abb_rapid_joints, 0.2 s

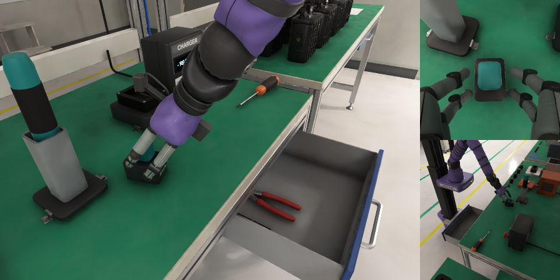R joints 18 37 2 107 75 19 -13, 657 -86 852, 56 18 -81, 31 -95 0, 56, tips 18 -36 147, 18 36 147, -18 36 147, -18 -36 146. Torso joints 477. Camera 335 176 1166, 47 -67 -58, -83 -56 -3
MoveAbsJ [17.8,36.7,2.2,107.4,74.7,18.8,-13.2], vmax, fine, tool0;
g_MoveTo 55.9;
Set_thumb [18.4,-35.9,146.6];
Set_index [18.4,36.0,146.6];
Set_middle [-18.4,35.9,146.5];
Set_ring [-18.4,-35.6,146.4];
Set_torso [476.9];

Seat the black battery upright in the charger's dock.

MoveAbsJ [17.9,36.7,2.1,107.4,74.6,18.9,-13.2], vmax, fine, tool0;
g_MoveTo 46.4;
Set_thumb [18.4,-32.0,146.6];
Set_index [18.4,30.9,146.6];
Set_middle [-18.4,30.7,146.5];
Set_ring [-18.4,-30.7,146.4];
